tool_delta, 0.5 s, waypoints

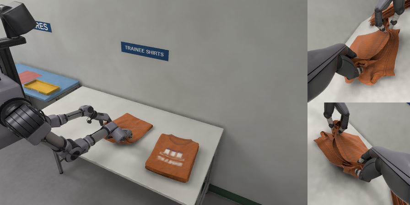R -187 1055 1169, 4 98 20, 13 -20 97, 2, tips 16 45 121, 22 62 125, 5 62 125, -12 57 122, -30 57 109. L -330 1051 1308, 19 98 7, -93 20 -30, 1, tips 16 -42 122, 22 -59 126, 5 -58 126, -11 -53 121, -29 -53 110. Base. Camera 1900, 1 53 85, 100 -2 0

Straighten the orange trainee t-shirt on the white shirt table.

R500491518490501501498t502517492i499485495m500491496r500499500l499501500 L498503517510502499499t502480491i499516494m500508496r500501499l500500500 B500500500
